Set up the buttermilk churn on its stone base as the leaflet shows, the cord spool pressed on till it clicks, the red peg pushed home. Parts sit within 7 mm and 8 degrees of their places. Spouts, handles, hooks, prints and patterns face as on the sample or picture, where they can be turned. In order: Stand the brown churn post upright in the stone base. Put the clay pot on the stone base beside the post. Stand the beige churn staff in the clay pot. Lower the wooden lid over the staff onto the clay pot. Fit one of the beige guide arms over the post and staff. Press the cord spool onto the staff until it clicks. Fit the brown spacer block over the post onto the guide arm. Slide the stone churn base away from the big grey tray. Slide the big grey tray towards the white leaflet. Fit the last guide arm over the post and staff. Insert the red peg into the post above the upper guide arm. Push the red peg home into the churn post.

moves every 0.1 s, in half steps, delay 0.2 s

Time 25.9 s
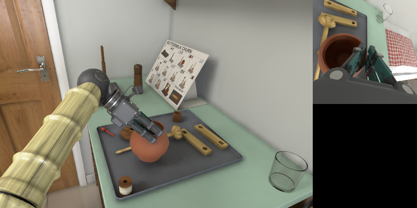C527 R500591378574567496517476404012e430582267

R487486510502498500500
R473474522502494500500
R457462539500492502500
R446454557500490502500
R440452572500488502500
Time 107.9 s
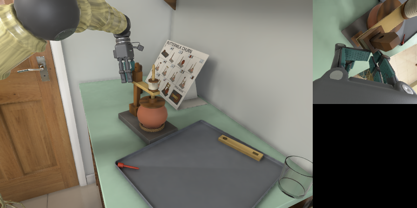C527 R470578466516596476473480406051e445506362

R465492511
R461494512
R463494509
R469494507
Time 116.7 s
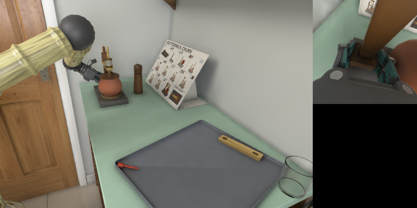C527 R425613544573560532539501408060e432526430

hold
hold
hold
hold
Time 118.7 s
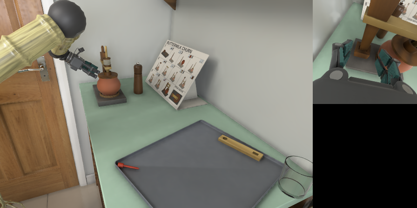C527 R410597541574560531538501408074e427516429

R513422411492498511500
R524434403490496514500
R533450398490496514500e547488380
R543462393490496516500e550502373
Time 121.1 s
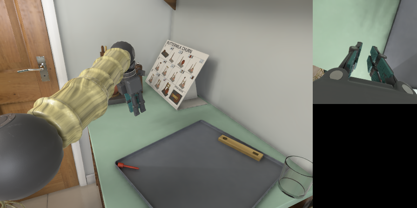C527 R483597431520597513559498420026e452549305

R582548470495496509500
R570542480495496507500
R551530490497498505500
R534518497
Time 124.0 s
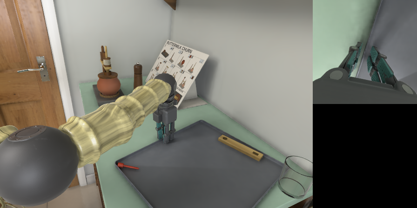C527 R513623420508599507564500423022e455556308

hold
hold
R496498503
R494498511500502500500
R487498522500504500500
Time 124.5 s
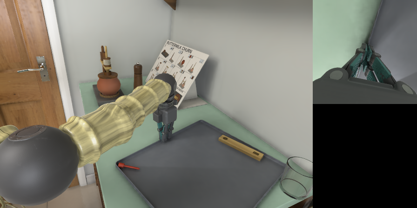C527 R513623420508599507564500423002e455556309

R481498533500508500500
R476498540500510500500
R474498544500510500500
R475498548500508500500
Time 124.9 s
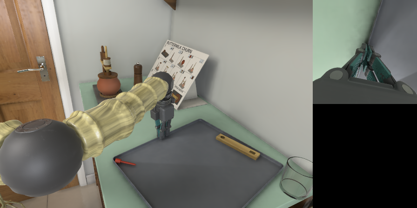C527 R510623425508599507560500420002e456555311

R475498548500508500500
R475498548500508500500
R472498547500510500500
R473498548500510500500
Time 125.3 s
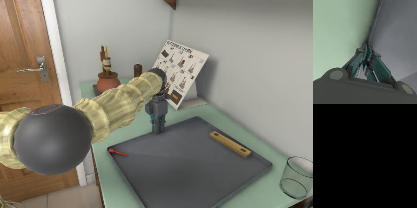C527 R505623435509599506553500415002e458552319

R473498548500508500500
R475498548500508500500
R476498544500508500500
R478498540500508500500e507498535
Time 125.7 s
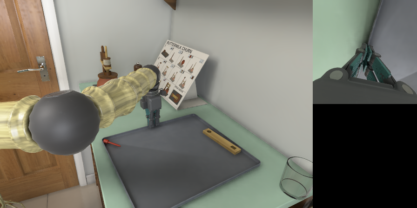C527 R499623446509599505547500411002e460549327

R481498533500506500500
R486498526500504500500
R487498520500504500500
R488498518500504500500
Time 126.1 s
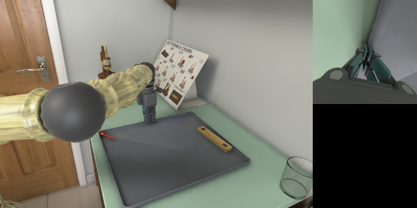C527 R495623453510599505541500409002e461548335

R494498511
hold
R498498500
hold
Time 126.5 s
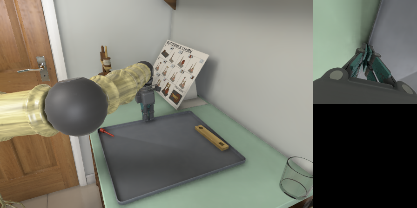C527 R494623457510599504539500408002e461547338

hold
R500498500500500500520
hold
hold
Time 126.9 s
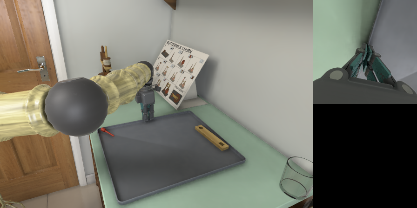C527 R493623457510599505539501408002e461547338

hold
R498490500
R498472500
R502452500498502500514
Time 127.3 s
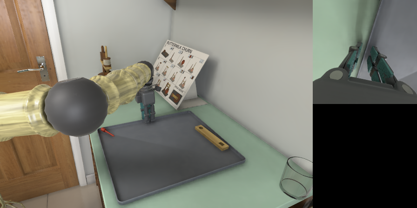C527 R494623456509599505539501408026e461547338

R508434503498506500500
R525432502498514500500
R546444497498528500500
R559462491498536500500
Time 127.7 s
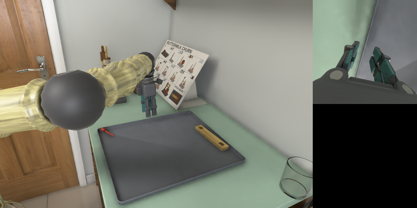C527 R495611457509599504536500407040e460544338

R558472485498538500500
R554478480496540499500
R551482478496540499500
R549488477497538496500e501500508
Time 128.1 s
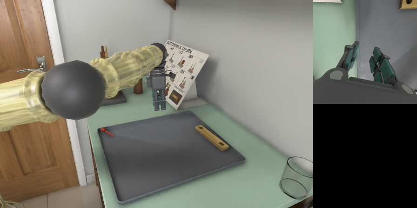C527 R507604454509600500511499401040e460540341

R549492473497538496500e503506504
R548496469497538496500e503504506
R550496470497540496500e501500508
R549500473497538494500e502498512
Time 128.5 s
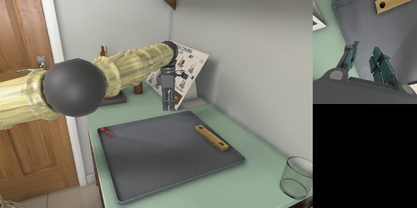C527 R518601448509599495481497402040e460539343

R548502471497538494500
R550506468497538494500
R550508470497538494500
R552512472497538494500
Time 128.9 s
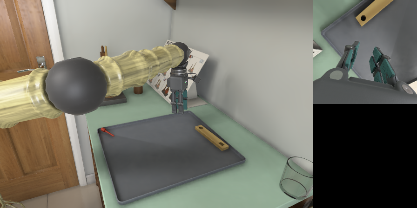C527 R529602442510599491454496411040e460539345

R553514474497538494500
R557520475497538492500
R561526477497538492500
R560528481497534492500
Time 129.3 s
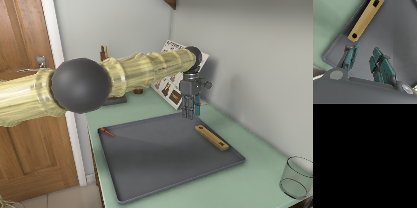C527 R541605436510599486430497428040e461541349

R555528488497530492500
R544524494497522494500
R530518500499514496500
R518510501499508496500
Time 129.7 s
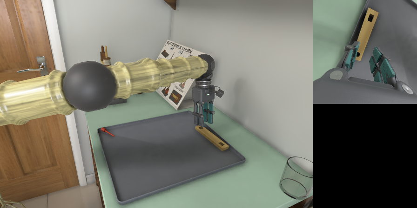C527 R554611432510598481415499448040e462545357

R506504501
hold
hold
hold
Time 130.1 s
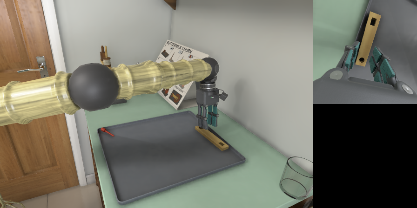C527 R558613432510598480412500452040e463547362

hold
R498512498
R499524494502502498500
R501532494
R501530496
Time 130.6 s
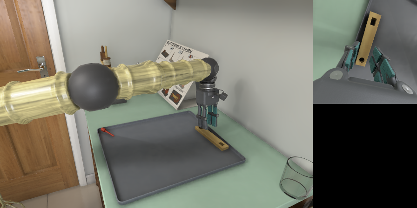C527 R557614432511597480412500452040e463547362

R500526500
R498518500
R498510498
hold
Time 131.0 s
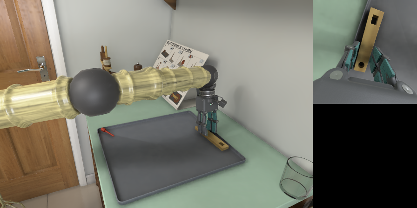C527 R558621431511598481412501453040e463550360

hold
R498498502500500500460
hold
hold
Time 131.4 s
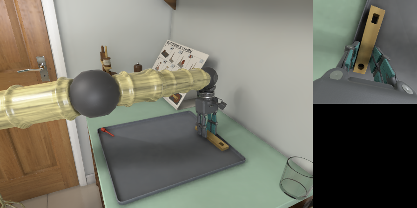C527 R558622430511598481412501453040e464550360

hold
R498496500
R498486500
R498472500
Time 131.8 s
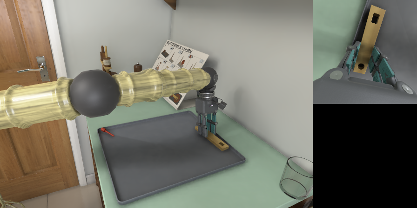C527 R558622430511598481412501453034e464550360

R498460500
R498456500
R498464500
R498476500498500500500
